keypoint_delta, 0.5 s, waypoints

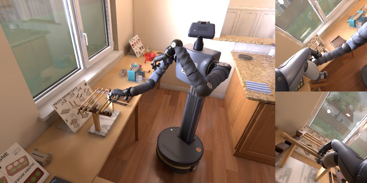R -202 792 1043, -50 86 9, -80 -50 33, 8, tips 15 34 125, 24 56 126, 6 57 125, -10 43 56, -22 42 51. L 156 526 1062, 0 100 0, 88 0 -47, 45, tips 15 -17 124, 24 -77 125, 6 -77 125, -10 -40 66, -21 -39 59. Base. Camera 1059, 0 56 83, 100 0 0

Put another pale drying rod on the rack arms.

R496511491499497514511505508t502509498i499494498m500496498r500500500l500500500 L500500500504500498496500502t500501500i500499501m500500500r500500500l500500500
